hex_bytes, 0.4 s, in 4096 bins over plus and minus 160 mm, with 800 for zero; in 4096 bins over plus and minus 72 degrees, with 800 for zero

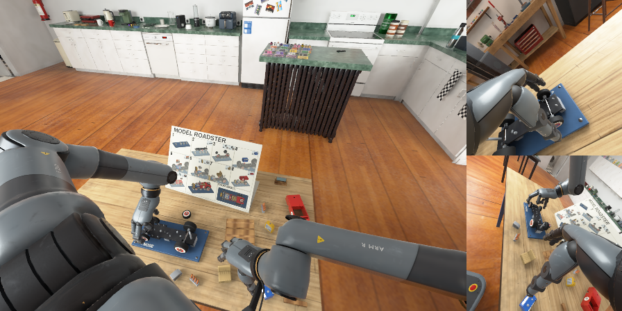R 12 582 200, -1 100 0, -66 -1 75, 96, tips 17 -13 122, 29 106 123, 6 107 125, -18 107 121. L -322 697 398, 0 100 0, 24 0 97, 96, tips 15 14 121, 29 -103 124, 6 -101 125, -14 -43 56. Base. Head 38 41. Camera 758, 0 65 76, 100 0 0

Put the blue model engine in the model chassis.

8008008008008008000008008008008008008008008008008008008008017FB7578008008000008008008008017FB80B800800800800800800800800800800800
